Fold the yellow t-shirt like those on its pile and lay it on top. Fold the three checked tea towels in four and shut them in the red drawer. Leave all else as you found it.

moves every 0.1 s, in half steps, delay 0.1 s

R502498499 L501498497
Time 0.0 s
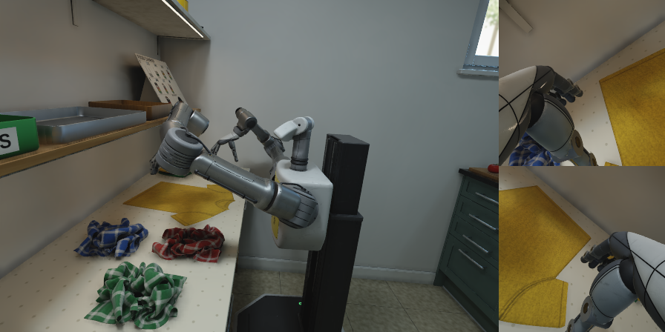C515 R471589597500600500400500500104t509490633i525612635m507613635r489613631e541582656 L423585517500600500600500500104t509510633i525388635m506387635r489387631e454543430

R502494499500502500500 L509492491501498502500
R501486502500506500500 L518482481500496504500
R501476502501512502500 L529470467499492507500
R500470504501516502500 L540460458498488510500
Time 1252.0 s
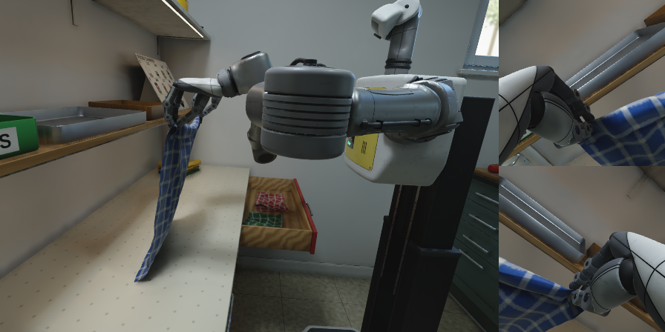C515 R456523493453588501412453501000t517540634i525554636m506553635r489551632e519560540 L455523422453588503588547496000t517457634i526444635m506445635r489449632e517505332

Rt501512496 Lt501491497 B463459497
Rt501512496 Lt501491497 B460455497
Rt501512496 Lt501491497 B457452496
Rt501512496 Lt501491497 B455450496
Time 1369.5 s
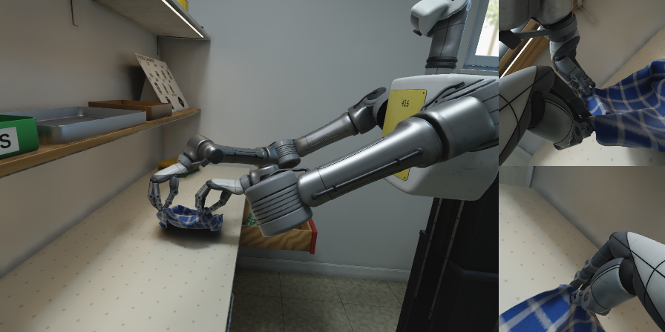C515 R433596453493598481409486460000t517540635i524555636m506556636r489551632e538559513 L468596450450585488586549487000t518456633i524441635m506440634r489444631e516550367

R502530466504500500500t501513496 L500532467507500501500t500494498
R501532464504500500500t501513496 L500532467t500494498e510510469
R501532464504502500500t501513496 L499532465504498500500t500494498e509508472
R500532467504502500500t501513496 L500532467504498500500t500494498e511510471
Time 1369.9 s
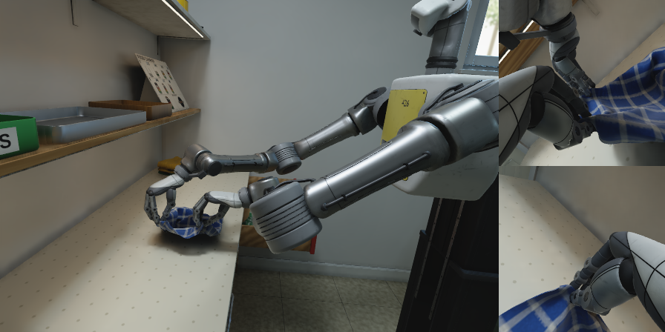C515 R433604445494599484409488460000t517540635i524555636m506556636r489551632e537561506 L468603443449586491586550489000t518456633i524441635m506440634r489444631e518553360

R502532466505500502500t501513496 L500534467506500499500t500494498e513512470
R502532466507500501500t501513496 L500534467506500499500t500494498e514512472
R503530468t501513496 L501530469t500494498e513510475
R502526471504502500500t501513496 L503528472504500500500t500494498e511510480
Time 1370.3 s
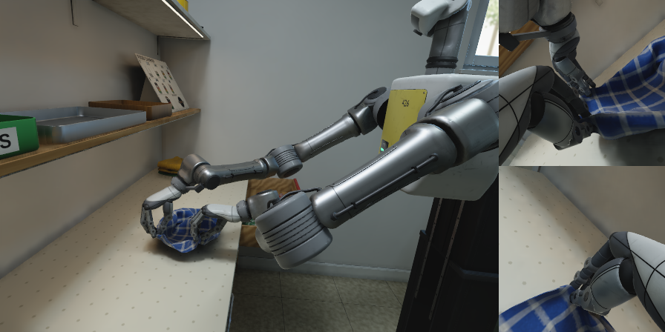C515 R433611438494599488409490460000t517540635i524555636m506556636r489551632e537562498 L467611436449586494586550492000t518456633i524441635m506440634r489444631e521555353

R503524479t501513496 L501522478t500494498
R504516485503500501500t501513496 L501516484503498501500t500494498
R502508490t501513496 L502510490t500494498
Rt501513496 Lt500494498
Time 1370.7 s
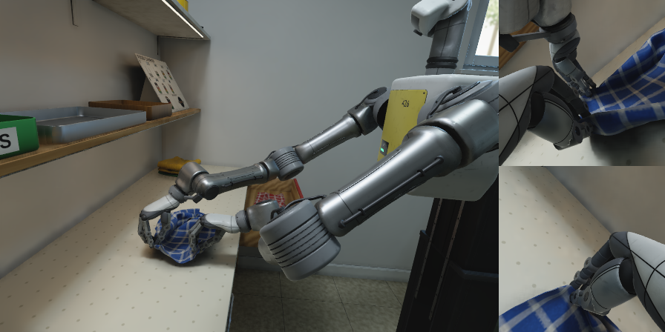C515 R433616434494599491409491460000t517540635i524555636m506556636r489551632e536562491 L467616432449586496586550494000t518456633i524441635m506440634r489444631e523557349

Rt501513496 Lt500494498
Rt501513496 Lt500494498
Rt501513496 Lt500494498
Rt501513496 Lt500494498
Rt501513496 Lt500494498
R503498503t501513496 L502498504t500494498
Rt501513496 Lt500494498
Rt501513496 Lt500494498
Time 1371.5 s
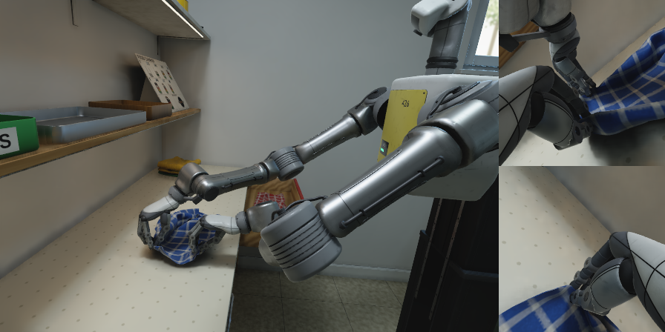C515 R433617433494599491409490460000t517540635i524555636m506556636r489551632e536562490 L467616432449586496586550494000t518456633i524441635m506440634r489444631e524558349

Rt501513496 Lt500494498
Rt501513496 L503498501t500494498
Rt501513496 Lt500494498
Rt501513496 Lt500494498 B502508500
Rt501513496 Lt500494498 B505523500
Rt501513496 Lt500494498 B508537500
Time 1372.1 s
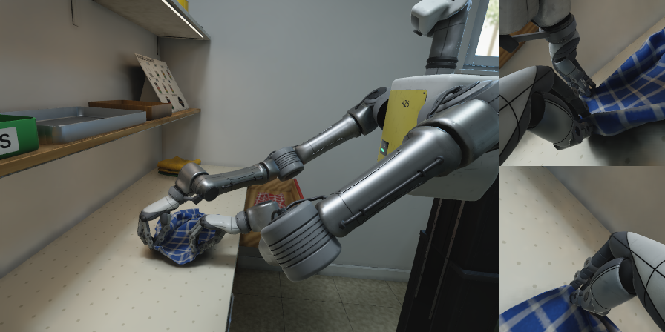C515 R432616433494599490409490460000t517540635i524555636m506556636r489551632e536562489 L467616431449586495586551494000t518456633i524441635m506440634r489444631e523558348

Rt501513496 Lt500494498 B509544500
R500498491502500499500t501513496 Lt500494498 B509544500
Rt501513496 Lt500494498 B507534500
Rt501513496 Lt500494498 B504518500
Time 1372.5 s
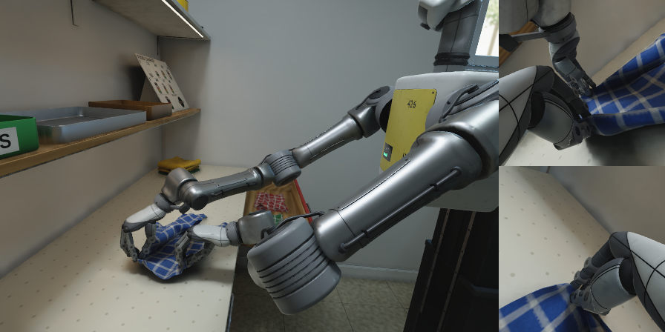C515 R427617417494599491409491460000t517540635i524555636m506556636r489551632e530562472 L462617416449586496586550494000t518456633i524441635m506440634r489444631e518558331

Rt501513496 Lt500494498
Rt501513496 Lt500494498
Rt501513496 Lt500494498
Rt501513496 Lt500494498
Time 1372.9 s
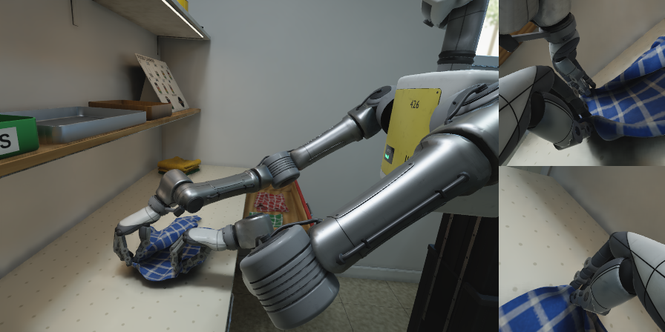C515 R425616412494599491409491460000t517540635i524555636m506556636r489551632e529562469 L460616411449586495586550493000t518456633i524441635m506440634r489444631e516558327

Rt501513496 Lt500494498
Rt501513496 Lt500494498
Rt501513496 Lt500494498
Rt501513496 Lt500494498
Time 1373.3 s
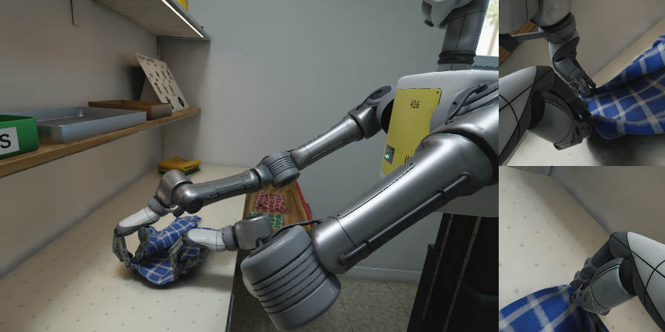C515 R425617411494599491409491460000t517540635i524555636m506556636r489551632e529562468 L460616409449586496586550494000t518456633i524441635m506440634r489444631e516558327

Rt501513496 Lt500494498
Rt501513496 Lt500494498
Rt501513496 Lt500494498
Rt501512496m500495498 Lt500494498
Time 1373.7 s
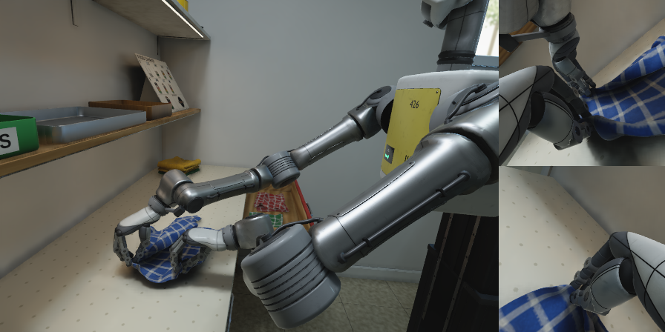C515 R425617411494599491409491460000t517540635i524555636m506556636r489551632e529562468 L460616410449586496586550494000t518456633i524441635m506440634r489444631e516558327

Rt500506498i500498499m500501499r499507501 Lt500494498
Rt498492500i501516502m500513500r500515501 Lt500494498
Rt497482500i501525501m500523501r500524500 Lt500494498
Rt497480500i500523499m500518499r500524499 Lt500494498
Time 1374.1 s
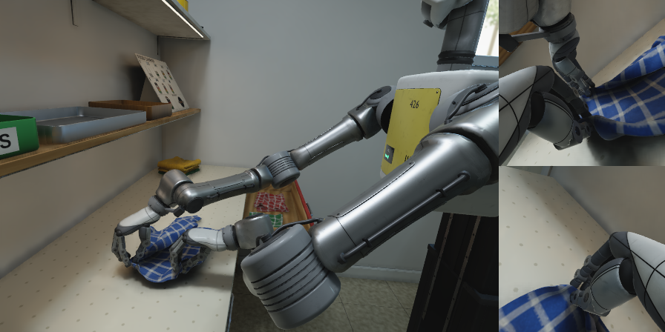C515 R425617411494599491409491460010t516537634i525563637m506564636r489562632e529562468 L460616410449586496586550494000t518456633i524441635m506440634r489444631e516558327

Rm500513499 Lt500494498
Lt500494498
Ri500502500 Lt500494498
Lt500494498
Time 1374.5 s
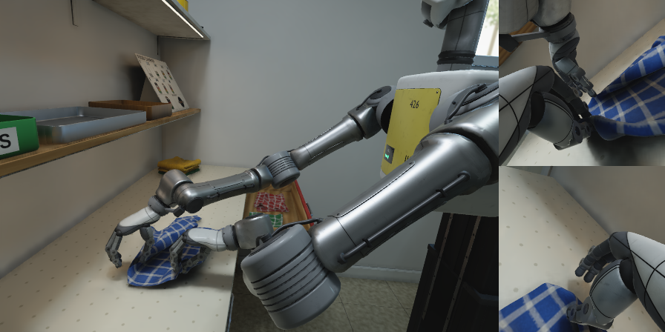C515 R425617411494599491409491460045t514520634i525581635m506581635r488582631e529562468 L460616410449586496586550494000t518456633i524441635m506440634r489444631e516558327

Lt500494498
Lt500494498
Lt500494498
Lt500494498
Lt500494498
Lt500494498
Lt500494498
Lt500494498
Lt500494498
Lt500494498
R503496501 Lt500494498
R503482507 Lt500494498
R504466514 Lt500494498
R504458523 Lt500494498
R503458531500502500500 Lt500494498
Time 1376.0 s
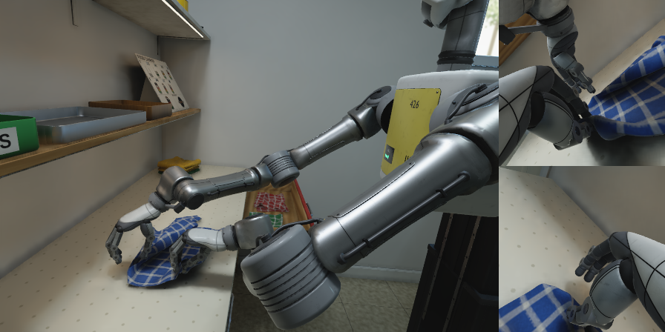C515 R425613413494599491409491460045t514520634i525582636m506581635r488582631e529562470 L460616410449586496586550494000t518456633i524441635m506440634r489444631e516558327

R509470544502506499500 Lt500494498
R515484552504510498500 Lt500494498
R523492560503514497500 Lt500494498
R532494565503514497500 Lt500494498
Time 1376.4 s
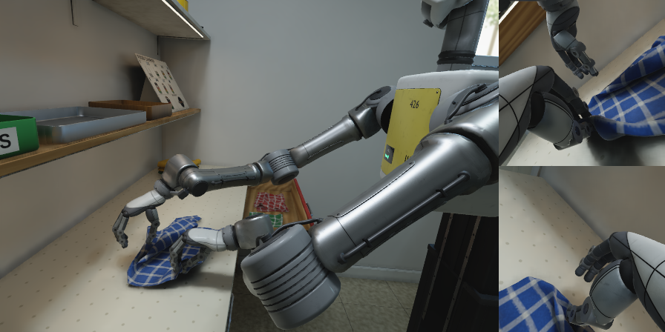C515 R427607422494600492407491464045t514520634i525582636m506582635r488582631e530563478 L460616410449586496586550494000t518456633i524441635m506440634r489444631e516558327

R542496569504514498500 Lt500494498
R547496573504514498500 Lt500494498
R548498572505514496500 Lt500494498
R552498571505514496500e536516554 Lt500494498
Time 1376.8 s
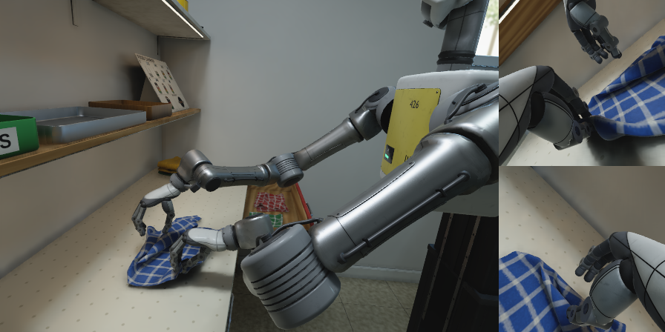C515 R434606437494600495404493475045t514520634i525582636m506582635r488582631e538569490 L460616410449586496586550494000t518456633i524441635m506440634r489444631e516558327

R553498568505514498500e537514553 Lt500494498
R551500565505514498500 Lt500494498
R549502559503514497500 Lt500494498
R549506555501514497500 Lt500494498
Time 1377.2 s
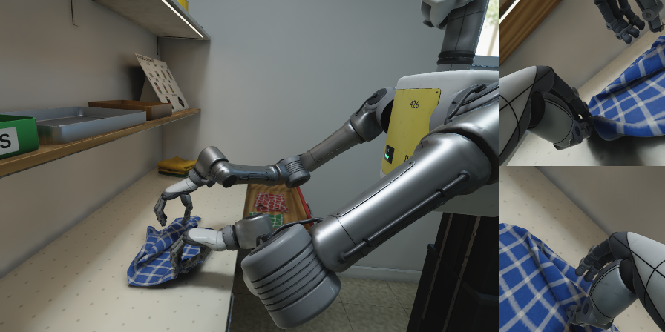C515 R445606452495600499401495485045t514520634i525582636m506582635r488582631e547573502 L460616410449586496586550494000t518456633i524441635m506440634r489444631e516558327

R552512551501516497500 Lt500494498
R554518550501516497500 Lt500494498
R556526545500516496500 Lt500494498
R556532545500516496500 Lt500494498
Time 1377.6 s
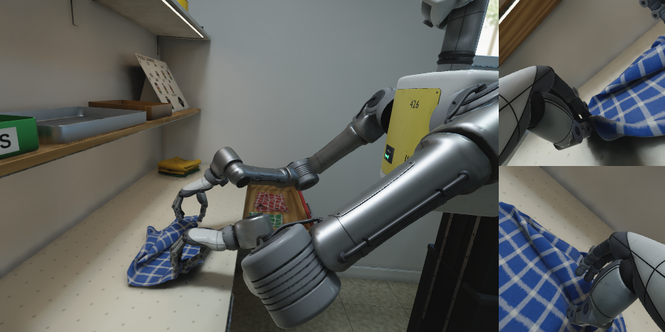C515 R456609463496600500400496497045t514520634i525582636m506582635r488582631e558578509 L460616410449586496586550494000t518456633i524441635m506440634r489444631e516558327

R553532540499514498500 Lt500494498
R547528531500512500500 Lt500494498
R537520523502510499500 Lt500494498
R525514517501508497500 Lt500494498
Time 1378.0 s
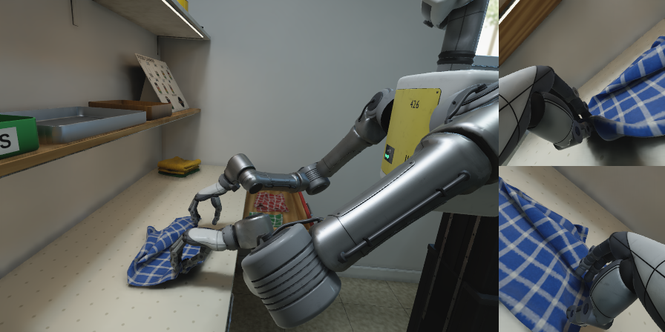C515 R467615472498600500400498507045t514520634i525582636m506582635r488582631e570582513 L460616410449586496586550494000t518456633i524441635m506440634r489444631e516558327

R515508509 Lt500494498
Lt500494498
Lt500494498
Lt500494498
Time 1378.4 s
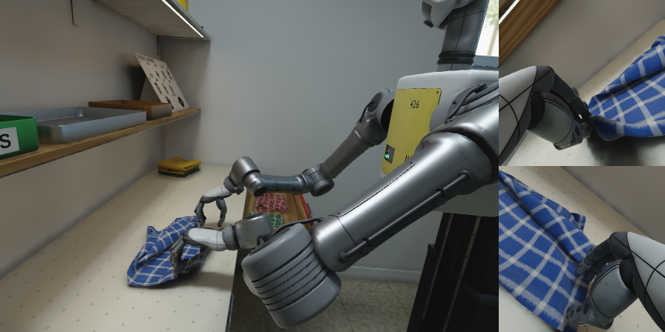C515 R471618475499600500401499511045t514520634i525582636m506582635r488582631e574584513 L460616410449586495586550494000t518456633i524441635m506440634r489444631e516558327

Lt500494498
Lt500494498
R501498497 Lt500494498
R500498496 Lt500494498
Lt500494498
Lt500494498
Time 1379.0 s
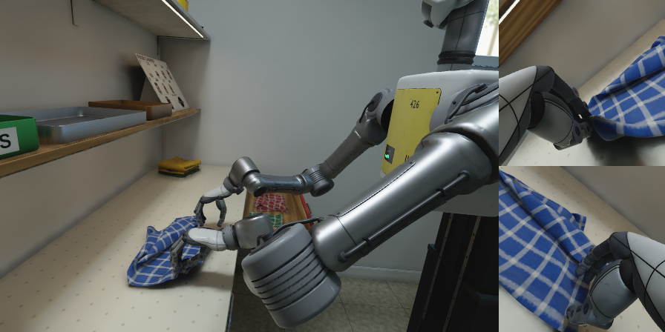C515 R470618474499600500401499511045t514520634i525582636m506582635r488582631e573584513 L460616410449586495586550494000t518456633i524441635m506440634r489444631e516558327

Lt500494498
Lt500494498
R506498499 Lt500494498
R516500497500502500500 Lt500494498
R525500497 Lt500494498
R533502496501504502500 Lt500494498
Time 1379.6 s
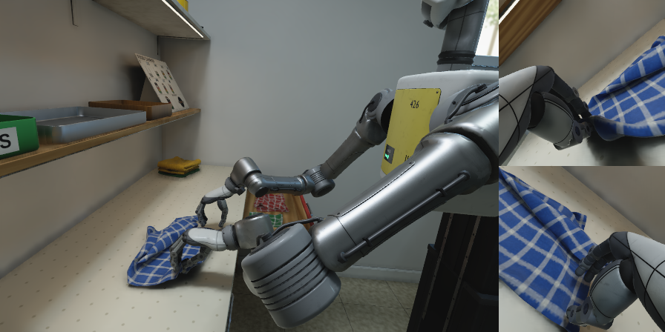C515 R473618474499600500401499512045t514520634i525582636m506582635r488582631e574584513 L460616410449586496586550494000t518456633i524441635m506440634r489444631e516558327

R533504496501506502500e521508502 Lt500494498
R526508495500506500500 Lt500494498
R518514496 Lt500494498
R512520497 Lt500494498
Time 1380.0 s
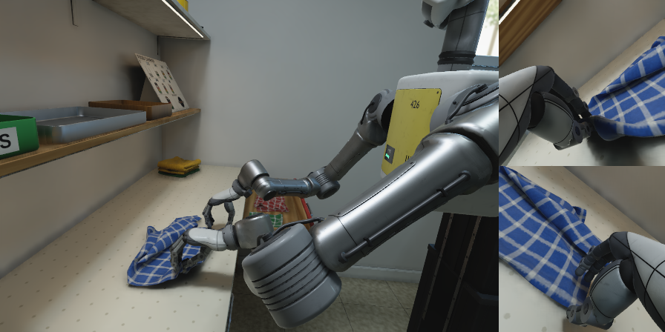C515 R478619473498600500401498515045t514520634i525582636m506582635r488582631e579586514 L460616410449586496586550494000t518456633i524441635m506440634r489444631e516558327

R506522499 Lt500494498
R504518500 Lt500494498
R504512498 Lt500494498
Lt500494498
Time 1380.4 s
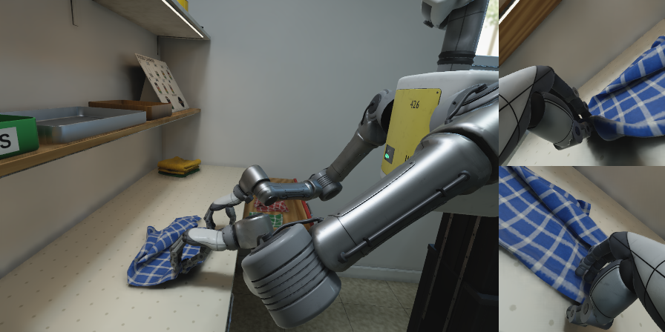C515 R479624473498600500401498515045t514520634i525582636m506582635r488582631e582587513 L460616410449586495586550494000t518456633i524441635m506440634r489444631e516558327

R502500499 Lt500494498
Lt500494498
Lt500494498
R500500500500502500500 Lt500494498
R502502499 Lt500494498
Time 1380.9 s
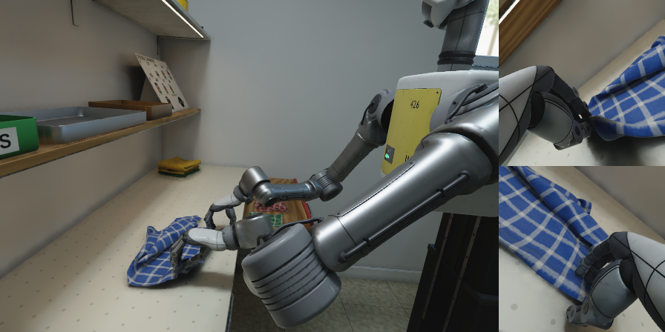C515 R479625473498600500401498516045t514520634i525582636m506582635r488582631e582588512 L460616410449586495586550494000t518456633i524441635m506440634r489444631e516558327

R502504499 Lt500494498
R502506499 Lt500494498
R502506499 Lt500494498
R502508499 Lt500494498
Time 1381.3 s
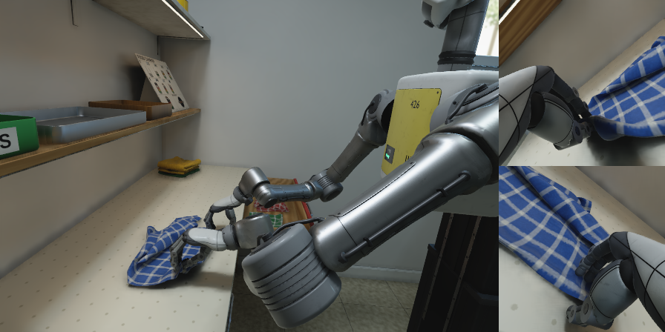C515 R479625473498600500401498516045t514520634i525582636m506581635r488582631e582588512 L460616410449586496586550494000t518456633i524441635m506440634r489444631e516558327

Lt500494498
Lt500494498
R502506499 Lt500494498
Rm500501501 Lt500494498
Lt500494498
Lt500494498
Lt500494498
Lt500494498
Rt500501501m500502501 Lt500494498
Rt500503500i500497500m500497500r500497500 Lt500494498
Rt501506500i500493500m500494500r500493500 Lt500494498
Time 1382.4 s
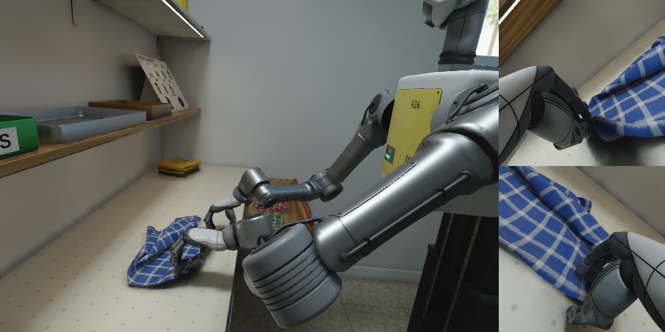C515 R479625473499600500401499516046t513519634i525581635m506581635r488582631e582588512 L460616410449586496586550494000t518456633i524441635m506440634r489444631e516558327

Rt502509500i500490500m500490500r500490500 Lt500494498
Rt502512500i500489500m500488500r500489500 Lt500494498
Rt502513500i500489500m500487500r500490500 Lt500494498
R502506499t503515500i500494500m500488500r500495500 Lt500494498
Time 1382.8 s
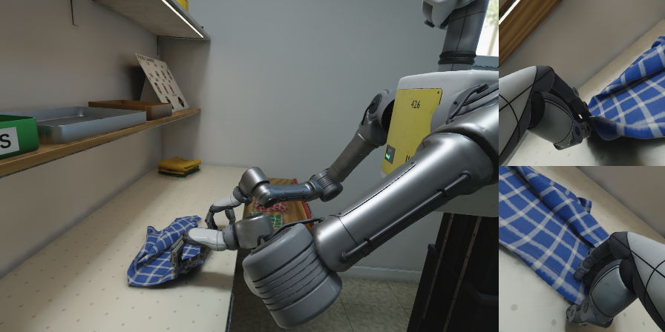C515 R479625473499600500401499516036t514520635i525572636m506573636r488572631e582588512 L460616410449586496586550494000t518456633i524441635m506440634r489444631e516558327

Rt503517499i500494499m500494499r500495500 Lt500494498
R500506500501500502500t501509498r500494500 Lt500494498
Rt502516496i499492498m500496498r500491500 Lt500494498
R500504500t503522494i498490498m500494499r500492500 Lt500494498
